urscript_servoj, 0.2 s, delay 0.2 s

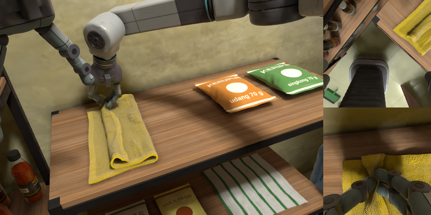R joints 87 34 -91 41 -101 62 -40, 783 -372 887, 34 -11 -94, -61 -78 -13, 0, tips 0 -10 146, 12 4 147, -12 5 147. L joints 86 1 -63 84 76 -116 167, 558 -73 1102, 0 0 -100, 0 -100 0, 126, tips 0 75 145, 12 -74 147, -12 -74 147. Torso joints 264. Camera 270 80 1244, 48 -71 -51, -85 -52 -9
servoj([1.5215, 0.5955, -1.5803, 0.7190, -1.7575, 1.0831, -0.7033]) # right
rq_move(255) # right
set_thumb([0.000, -0.010, 0.146]) # right
set_index([0.012, 0.004, 0.147]) # right
set_middle([-0.012, 0.005, 0.147]) # right
servoj([1.5095, 0.0226, -1.0910, 1.4661, 1.3289, -2.0174, 2.9175]) # left
rq_move(0) # left
set_thumb([0.000, 0.075, 0.145]) # left
set_index([0.012, -0.074, 0.147]) # left
set_middle([-0.012, -0.074, 0.147]) # left
set_torso([0.264])

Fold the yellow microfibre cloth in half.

servoj([1.5175, 0.5951, -1.5809, 0.7206, -1.7587, 1.0779, -0.6996]) # right
set_thumb([0.000, -0.002, 0.141]) # right
set_index([0.012, 0.003, 0.144]) # right
set_middle([-0.012, 0.002, 0.143]) # right
